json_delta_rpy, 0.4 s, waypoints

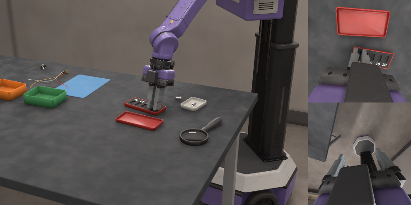R 422 40 309, 0 0 -100, 0 -100 0, 94. L 608 536 27, 20 16 -97, 64 -77 0, 14. Camera 943 1837 628, -23 -89 -40, -97 25 0

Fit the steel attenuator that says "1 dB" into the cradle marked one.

{"right": {"position": {"x": 0.3, "y": 0.2, "z": -0.1}}, "left": {"position": {"x": -2.7, "y": -0.2, "z": 41.0}}}
